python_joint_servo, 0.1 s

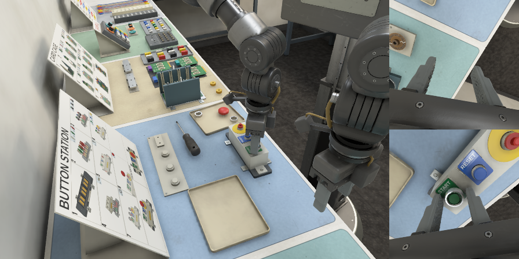R joints 91 -9 -122 96 -58 -2 -114, 414 23 77, 0 0 -100, -79 -61 0, 37. L joints 101 40 -118 110 -68 1 -117, 486 292 171, 0 0 -100, -100 10 0, 56. Torso joints 865. Base. Camera 862 434 617, -41 -67 -62, -82 57 -8
right.servo_j([1.581, -0.164, -2.133, 1.667, -1.010, -0.044, -1.985])
right.gripper.move(0.037)
left.servo_j([1.760, 0.691, -2.052, 1.919, -1.183, 0.019, -2.042])
left.gripper.move(0.056)
torso.move(0.865)
base.move(0.000, 0.000, 0.000)

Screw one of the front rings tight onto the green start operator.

right.servo_j([1.618, -0.188, -2.191, 1.676, -0.942, -0.019, -2.515])
left.servo_j([1.759, 0.692, -2.053, 1.919, -1.183, 0.018, -2.043])
